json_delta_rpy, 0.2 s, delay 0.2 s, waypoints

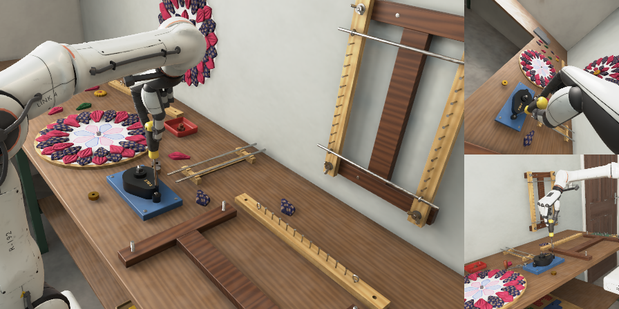R 470 265 1041, 8 3 -100, 5 100 3, 12, tips 22 42 176, 22 88 178, 9 64 89, -14 61 79, -31 59 73. Base. Camera 7 -564 1524, 57 65 -50, 77 -64 5

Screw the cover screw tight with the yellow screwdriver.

{"arm": {"position": {"x": -0.7, "y": -0.5, "z": -3.9}, "rotation": {"roll": 0.0, "pitch": 0.4, "yaw": 32.1}, "grip": 0.00, "thumb": {"thumb_x": 4.1, "thumb_y": 36.5, "thumb_z": -13.3}, "index": {"index_x": 5.4, "index_y": -34.2, "index_z": -14.2}, "middle": {"middle_x": -0.1, "middle_y": -0.7, "middle_z": 0.7}, "ring": {"ring_x": 0.3, "ring_y": -0.7, "ring_z": 0.7}, "little": {"little_x": 1.1, "little_y": -0.7, "little_z": 1.7}}, "base": {"forward": 0.0, "left": -0.6, "turn_left": 0.0}}
